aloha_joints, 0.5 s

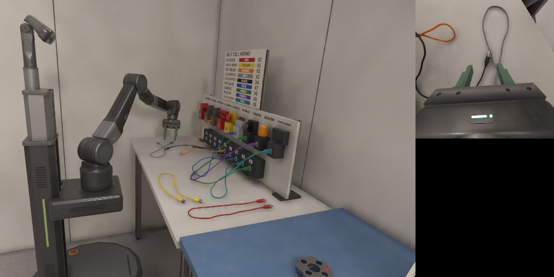R joints -46 51 57 -9 100 162, 499 311 889, -22 -45 -87, -90 43 0, 56. Torso joints 346. Base. Camera 71 -1287 1328, 39 89 -25, 92 -38 7
[-0.802, 0.892, 0.998, -0.162, 1.749, 2.834, 0.50, 0.346, 0.000, 0.000, 0.000]

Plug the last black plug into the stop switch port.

[-0.786, 0.884, 1.082, -0.132, 1.675, 2.899, 0.20, 0.346, 0.000, 0.000, 0.000]
